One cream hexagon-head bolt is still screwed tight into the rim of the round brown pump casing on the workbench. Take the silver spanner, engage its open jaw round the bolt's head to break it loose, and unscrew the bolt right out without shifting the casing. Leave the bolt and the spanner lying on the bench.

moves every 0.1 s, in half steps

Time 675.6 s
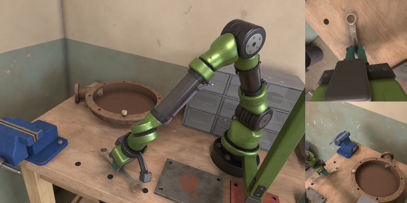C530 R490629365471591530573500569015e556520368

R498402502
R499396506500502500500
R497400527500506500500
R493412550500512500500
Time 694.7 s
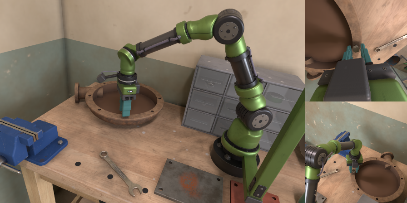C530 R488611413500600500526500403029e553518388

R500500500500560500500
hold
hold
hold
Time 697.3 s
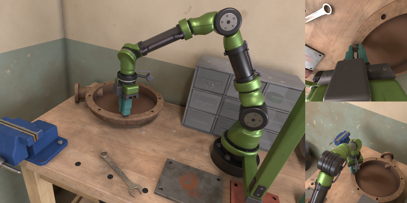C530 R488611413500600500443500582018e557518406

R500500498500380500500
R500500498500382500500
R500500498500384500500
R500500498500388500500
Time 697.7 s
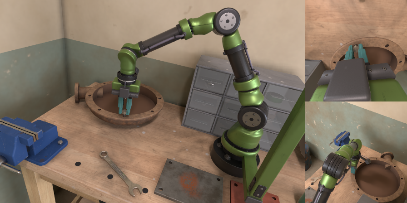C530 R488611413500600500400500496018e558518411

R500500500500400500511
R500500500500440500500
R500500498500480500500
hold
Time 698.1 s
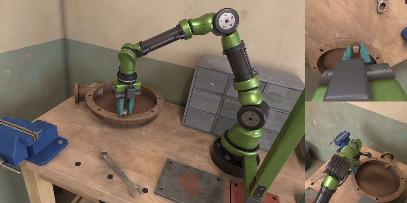C530 R488610412500600500413500450029e558519413

R500500502500508500500
R500500502500542500500
R500500500500582500500
R500500500500606500500
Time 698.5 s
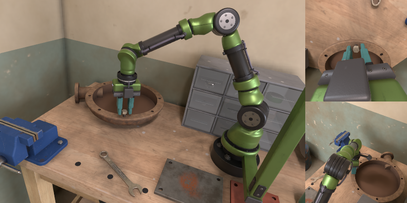C530 R488610413500600500402500480029e558519411

R500500500500614500500
R500500500500618500500
R500500500500620500500
R500500500500620500500
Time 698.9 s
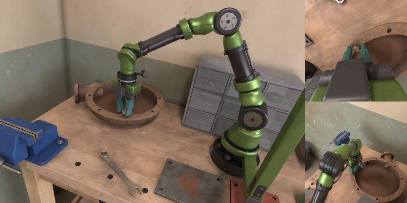C530 R488611413500600500422500562029e557518407

R500500500500618500500
R500500500500618500500
R500500500500618500500
R500500500500618500500
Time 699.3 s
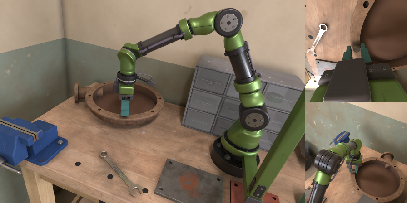C530 R488611413500600500499500600029e556517402

R500500500500620500500
R500500500500620500500
R500500500500618500500
R500500500500618500500e498500488
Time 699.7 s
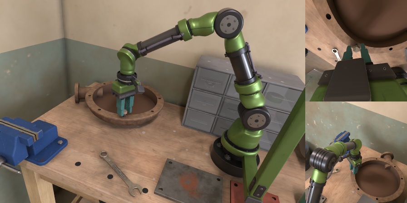C530 R488611413500600500578500563029e555517398

R500500500500618500500
R500500500500620500500
R500500500500620500500
R500500500500618500500
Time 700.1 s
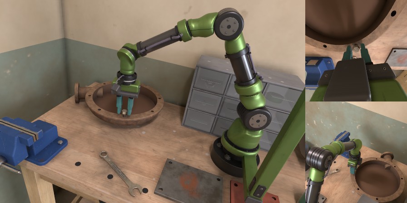C530 R488610413500600500598500479029e554517394

R500500500500618500500
R500500500500618500500
R500500500500618500500
R500500500500612500500
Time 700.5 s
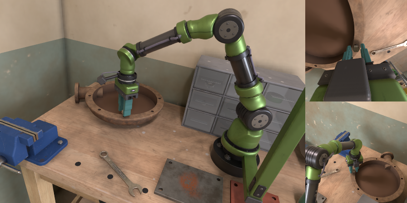C530 R488610413500600500545500411029e553518389

R500500500500598500471
R500500500500560500500
hold
hold
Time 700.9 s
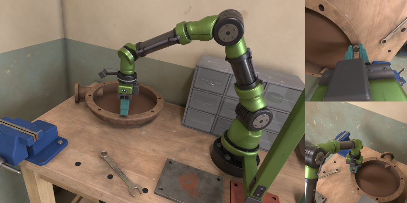C530 R488610413500600500499500400019e553519387

hold
R500502498500500500500
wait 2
R500502498500458500500
R502502498500414500500
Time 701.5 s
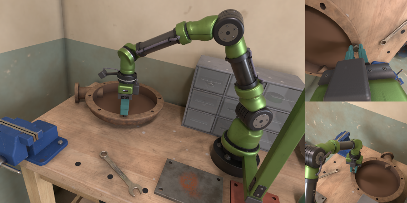C530 R488610413500600500511500401018e553518387

R502502498500390500500
R500502500500382500500
R500502500500380500500
R500500500500380500500
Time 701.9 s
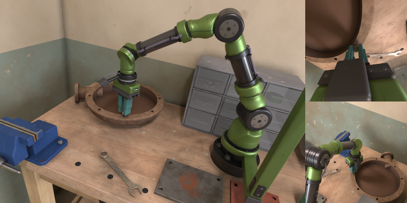C530 R488610413500600500582500442018e554518392

R500500500500380500500
R500500500500380500500
R500502500500380500500
R500502500500382500500
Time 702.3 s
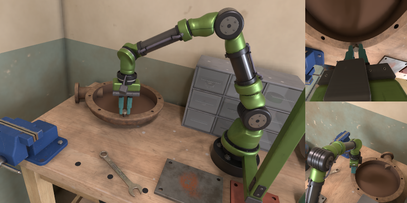C530 R488610413500600500596500528018e555517397

R500500500500382500500
R500500500500380500500
R500500498500380500500
R500500498498382500500
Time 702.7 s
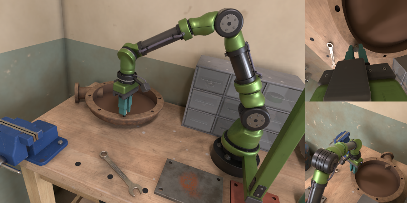C530 R488610413500600500538500592018e556517401

R500500498498382500500
R500500498500380500500
R500502498500380500500
R500502498500382500500
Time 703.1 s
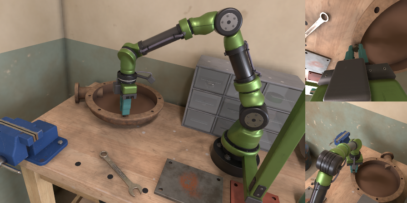C530 R488610413500600500452500588018e557517405

R500500498500382500500
R500500498500382500500
R500500498500380500500
R500500498500382500500
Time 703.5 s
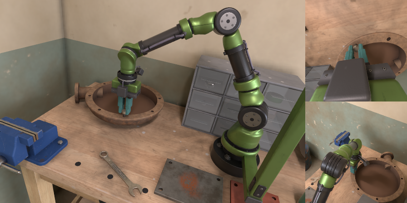C530 R488610413500600500402500517018e558518410

R500500498500388500500
R500500498500402500511
R500500498500440500500
hold
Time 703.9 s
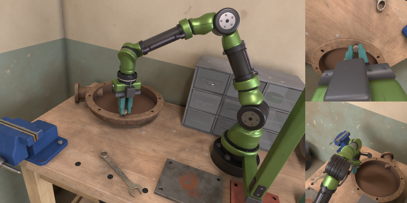C530 R488610413500600500412500452018e558519413

hold
R500502498500500500500
hold
R502500502500508500500
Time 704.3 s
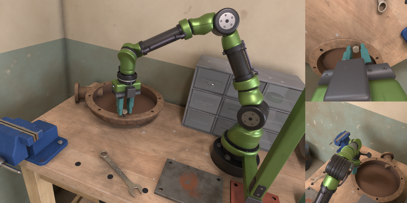C530 R488610412500600500413500450029e558519413

R500500502500544500500
R500500500500582500500
R500500500500606500500
R500500500500614500500
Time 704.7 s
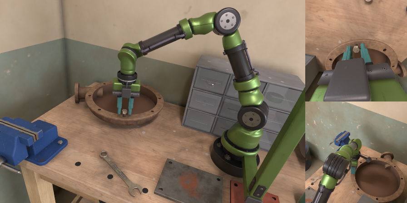C530 R488610413500600500400500501029e558518410

R500500500500618500500
R500498500500620500500
R500500500498620500500
R500500500498618500500
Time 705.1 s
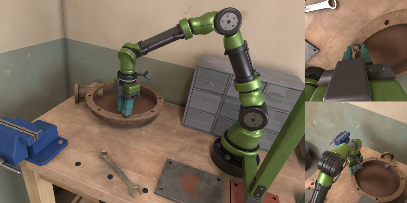C530 R488610413500600500438500578029e557517406

R500500500500618500500
R500500500500618500500
R500500500500618500500
R500500500500620498500
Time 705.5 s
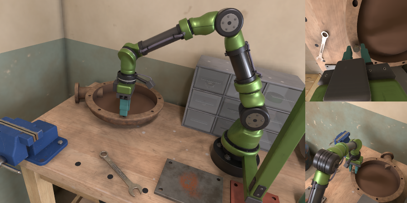C530 R488610413500600500522500598029e556517401

R500500500500620500500e496500489
R500500500500618500500
R500500500500618500500
R500500500500618500500
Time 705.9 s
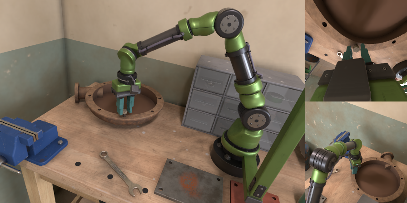C530 R488610413500600500590500544029e555517398

R500500500500620500500
R500500500500620500500
R500500498500618500500
R500500500500618500500
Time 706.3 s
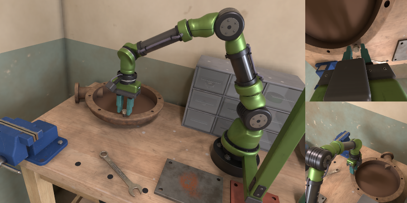C530 R488610413500600500591500458029e554517393

R500500500500618500500
R500500500500618500500
R500500500500612500500
R500500500500598500471
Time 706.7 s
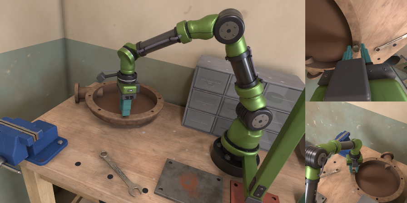C530 R488610413500600500526500403029e553518388

R500500500500560500500
hold
hold
R500500500500500500500
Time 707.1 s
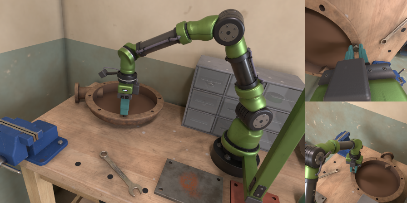C530 R488610413500600500499500400018e553518387

hold
hold
hold
R500500498500456500500
R500500498500414500500
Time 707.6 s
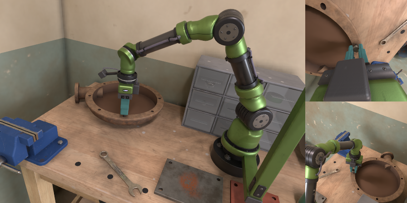C530 R488610413500600500512500401018e553518387

R500500498500392500500
R500500498500384500500
R500500498500380500500
R500500498500380500500
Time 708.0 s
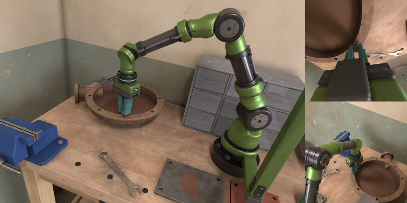C530 R488610413500600500582500442018e554517392

R500500498500380500500
R500500498500380500500
R500500498500380500500
R500500498498380500500
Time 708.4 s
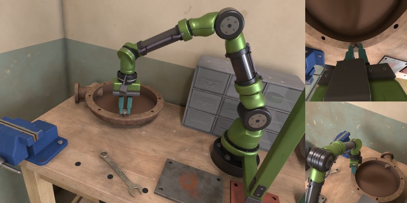C530 R488610413500600500596500528018e555517397

R500500498498380500500
R500500498500382500500
R500500498500382500500
R500500498500380500500
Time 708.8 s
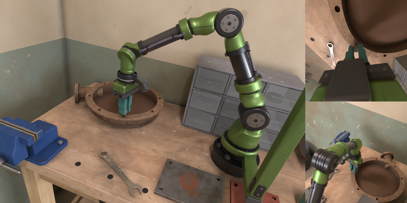C530 R488610413500600500539500592018e556517401

R500500498500380500500
R500500498500382500500
R500500498500382500500
R500500498500380500500
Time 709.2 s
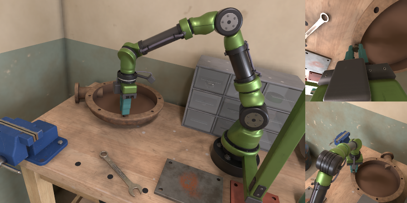C530 R488610413500600500452500588018e557517405

R500500498500380500500
R500500498500382500500
R500500498500382500500
R500500498500382500500
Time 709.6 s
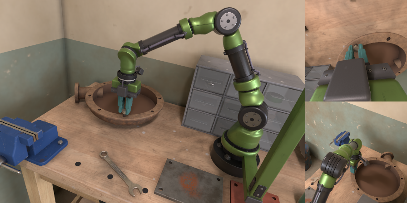C530 R488610413500600500402500518018e558518409

R500500498500388500500
R500500498500400500511
R500500498500440500500
R500500498500478500500
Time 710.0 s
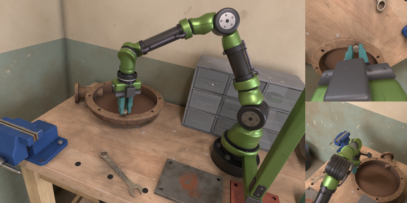C530 R488610412500600500412500452026e558519413

hold
R500500502500508500500
R500500502500544500500
R500500500500582500500
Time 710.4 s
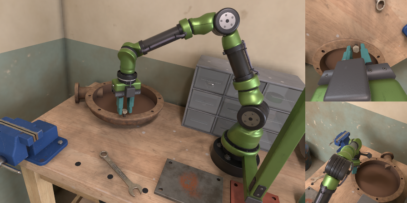C530 R488610413500600500407500462029e558519412

R500500500500606500500
R500500500500616500500
R500500500500618500500
R500500500500618500500
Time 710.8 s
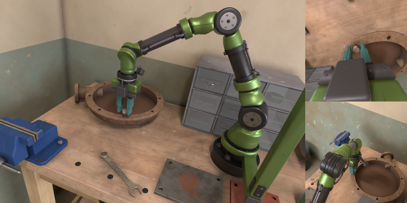C530 R488610413500600500410500543029e557518408

R500500500500618500500
R500500500500620500500
R500500500500620500500
R500500500500618500500
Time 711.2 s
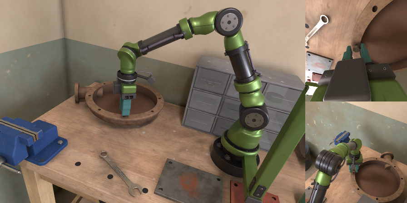C530 R488610413500600500478500597029e557517403

R500500500500618500500
R500500500500620500500
R500500500500620500500e498500488
R500500500500618500500
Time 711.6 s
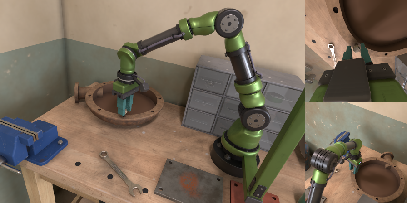C530 R488610413500600500562500578029e556517400

R500500500500618500500
R500500500500618500500
R500500500500618500500
R500500500500620500500
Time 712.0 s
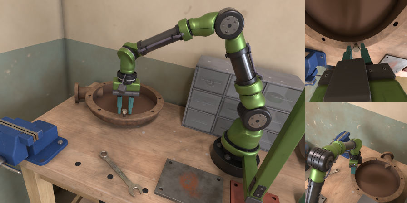C530 R488610413500600500600500501029e555517395

R500500500500620500500
R500500500500618500500
R500500500500618500500
R500500500500618500500
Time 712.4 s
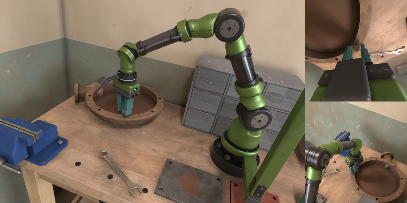C530 R488610413500600500563500423029e554518391

R500500500500612500500
R500500500500598500471
R500500500500560500500
hold
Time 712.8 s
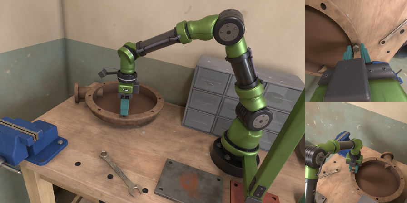C530 R488610413500600500500500400021e553518387

hold
hold
hold
R500500498500458500500
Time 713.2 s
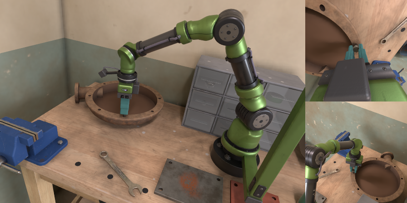C530 R488610413500600500503500400018e553518387

R500500498500414500500
R500500498500392500500
R500500498500384500500
R500500498500380500500
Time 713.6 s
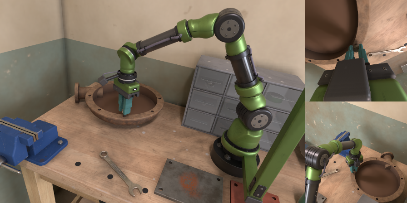C530 R488610413500600500575500434018e554518391

R500500500500380500500
R500500500500382500500
R500500500500382500500
R500500500500380500500
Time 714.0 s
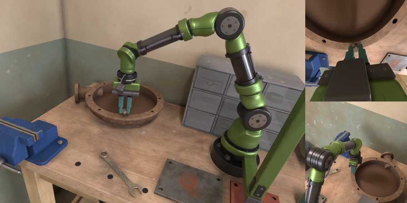C530 R488610413500600500599500517018e555517395

R500500500498380500500
R500500498498382500500
R500500498500382500500
R500500498500380500500
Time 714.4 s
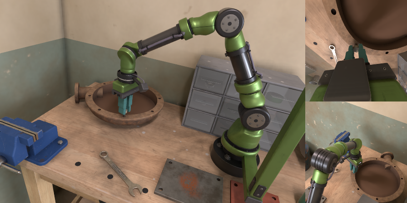C530 R488609413500600500548500588018e556517400

R500500498500380500500
R500500498500382500500
R500500498500382500500
R500500498500380500500
